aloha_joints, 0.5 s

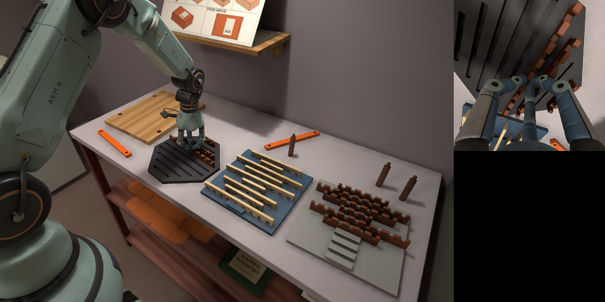R joints -8 37 99 3 41 12, 487 83 887, -6 4 -100, 99 -11 -6, 3, tips 0 -13 146, 7 5 144, -6 5 145. Torso joints 292. Camera -14 -469 1455, 61 48 -63, 60 -80 -3
[-0.140, 0.639, 1.723, 0.047, 0.717, 0.210, 0.02, 0.000, -0.013, 0.146, 0.007, 0.005, 0.144, -0.006, 0.005, 0.145, 0.292]

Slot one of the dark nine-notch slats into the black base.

[-0.140, 0.633, 1.726, 0.047, 0.720, 0.210, 0.09, 0.000, -0.018, 0.146, 0.011, 0.008, 0.145, -0.010, 0.007, 0.146, 0.292]
